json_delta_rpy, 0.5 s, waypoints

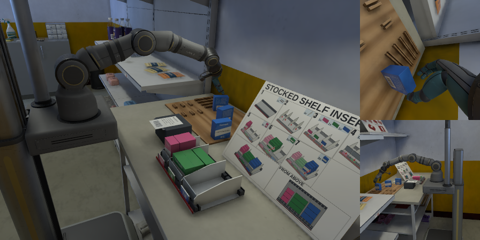R 720 55 109, 42 -30 -86, 38 92 -14, 49, tips 12 8 105, 18 69 105, 3 70 105. Base. Camera 45 -867 495, 40 81 -44, 90 -43 3

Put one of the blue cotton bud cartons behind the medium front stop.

{"arm": {"position": {"x": 0.7, "y": -2.0, "z": -34.9}, "grip": 0.48, "thumb": {"thumb_x": 0.0, "thumb_y": 5.0, "thumb_z": 0.0}, "index": {"index_x": 0.0, "index_y": -5.0, "index_z": 0.0}, "middle": {"middle_x": 1.0, "middle_y": -5.0, "middle_z": 0.0}}}
